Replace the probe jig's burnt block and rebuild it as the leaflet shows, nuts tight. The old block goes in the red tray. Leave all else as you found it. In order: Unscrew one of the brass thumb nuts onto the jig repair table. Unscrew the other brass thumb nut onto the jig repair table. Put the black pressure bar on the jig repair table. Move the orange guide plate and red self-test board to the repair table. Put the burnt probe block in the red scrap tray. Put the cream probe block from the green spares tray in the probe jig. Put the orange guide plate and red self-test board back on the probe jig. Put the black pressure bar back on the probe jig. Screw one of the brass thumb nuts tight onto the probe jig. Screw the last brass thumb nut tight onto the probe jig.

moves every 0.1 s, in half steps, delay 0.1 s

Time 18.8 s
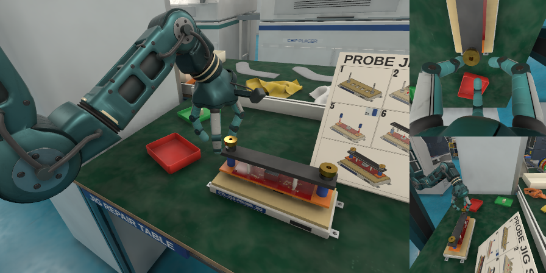C532 R500570358501600500412501453052t500464653i528516652m471517653e444537303

R491500454t500503499
R519500451
R540500465
R550502490t500496501
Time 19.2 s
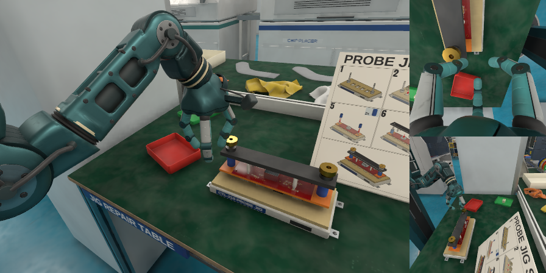C532 R497570350501600500412501453047t500471651i528516652m471517653e439537298

R549502517t500494502
R529500539t500494502
R509498546
R506498533
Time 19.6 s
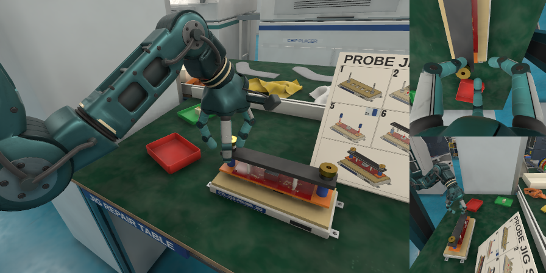C532 R506571351500600500412500453050t500466653i528516652m471517653e444537303

R515498514t500501500
R515498506t500502499
hold
hold
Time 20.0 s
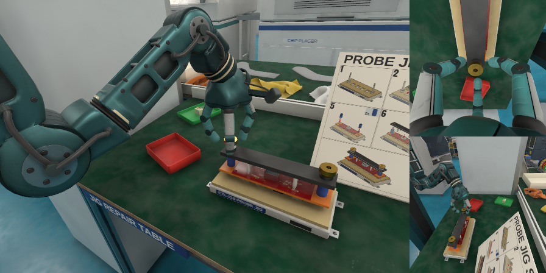C532 R508570356500600500412500453051t500465653i528516652m471517653e448537306

hold
hold
hold
hold
